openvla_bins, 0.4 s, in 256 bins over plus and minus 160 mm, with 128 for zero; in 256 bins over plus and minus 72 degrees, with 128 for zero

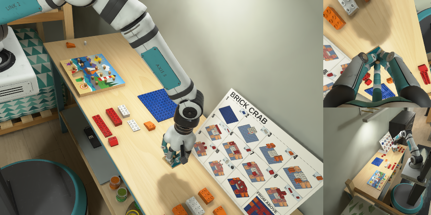R 44 173 868, -16 73 67, -59 -61 53, 8, tips 0 -11 147, 12 -4 147, 8 10 147, -7 10 148, -10 -3 147. Base. Camera 792, 16 -73 -67

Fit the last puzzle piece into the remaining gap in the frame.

64 74 169 132 111 113 0 128 128 128 128 128 128 128 128 128 129 127 127 128 128 128 128 128 128
